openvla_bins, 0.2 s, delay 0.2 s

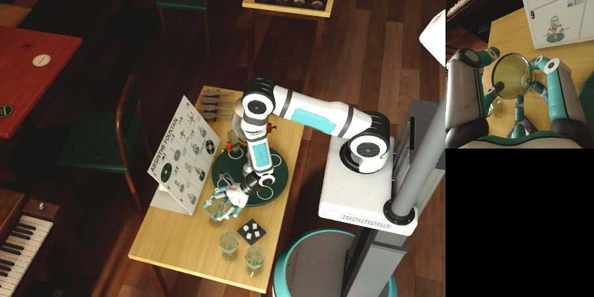R -21 240 1749, -71 57 41, 66 34 67, 74, tips 0 -65 147, 39 -12 150, 20 28 147, -21 28 146, -39 -12 150. Base. Camera 1609, -5 -62 -78

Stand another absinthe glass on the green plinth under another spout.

145 120 117 128 124 123 118 128 128 128 128 128 128 128 128 128 128 128 128 128 128 128 128 128 128
